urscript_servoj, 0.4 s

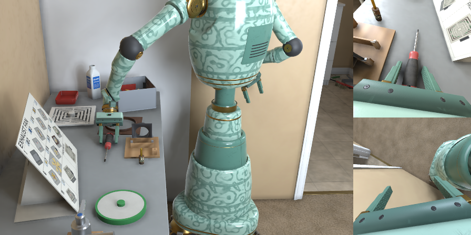R joints -49 1 -2 123 134 107 152, 12 -276 799, -29 -20 -94, -1 98 -21, 110. L joints 6 67 -58 76 74 -92 9, 112 614 798, -53 47 -71, 66 75 0, 52. Torso joints 451. Base. Camera -1140 1448 1579, 65 -64 -41, -69 -72 2
servoj([-0.8559, 0.0174, -0.0372, 2.1403, 2.3325, 1.8756, 2.6446]) # right
rq_move(0) # right
servoj([0.1089, 1.1634, -1.0086, 1.3268, 1.2998, -1.5988, 0.1599]) # left
rq_move(133) # left
set_torso([0.451])
set_base([0.000, 0.000, 0.0000])

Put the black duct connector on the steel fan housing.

servoj([-0.8562, 0.0175, -0.0367, 2.1400, 2.3335, 1.8746, 2.6448]) # right
servoj([0.1012, 1.2050, -1.0056, 1.3906, 1.3255, -1.6232, 0.1900]) # left
rq_move(134) # left
set_base([0.000, 0.000, -0.0001])
